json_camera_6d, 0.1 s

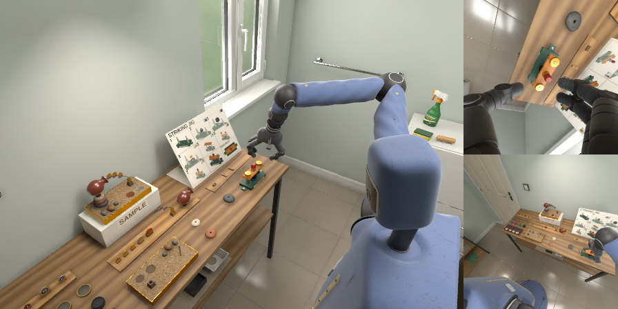R 144 4 1387, -15 63 76, -96 -27 3, 60, tips 0 -42 167, 15 40 169, -15 41 169. Base. Camera 995, 0 -82 -58
{"arm": {"position": [0.144, 0.004, 1.387], "rotation": [-0.228, 0.727, -0.648, -0.962, -0.273, 0.032], "gripper": 0.060, "thumb": [0.000, -0.042, 0.167], "index": [0.015, 0.040, 0.169], "middle": [-0.015, 0.041, 0.169]}, "base": [0.000, 0.000, 0.000]}

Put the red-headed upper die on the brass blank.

{"arm": {"position": [0.146, 0.002, 1.384], "rotation": [-0.227, 0.725, -0.650, -0.962, -0.270, 0.035], "gripper": 0.060, "thumb": [0.000, -0.042, 0.167], "index": [0.015, 0.039, 0.168], "middle": [-0.015, 0.040, 0.169]}, "base": [0.000, 0.000, 0.000]}
